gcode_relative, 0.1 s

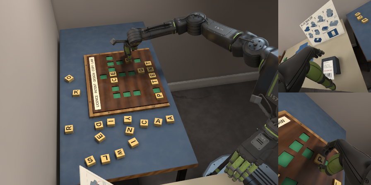R 323 -765 53, 0 0 -100, -35 -94 0, 38, tips 15 21 124, 24 74 125, 6 74 126, -10 43 56, -22 42 50. L 402 79 221, 1 0 -100, -100 0 -1, 96, tips 15 12 123, 21 -106 124, 4 -106 125, -13 -107 122, -28 -104 102. Base. Camera 934 306 1016, -38 -59 -71, -85 53 0

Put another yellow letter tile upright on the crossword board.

T1 G91 G1 X-0.5 Y0.1 Z9.5 A0.0 B0.0 C0.0 S41.3
T1 M100 (thumb) -0.1 -1.1 0.1
T1 M100 (little) 0.0 0.0 3.0
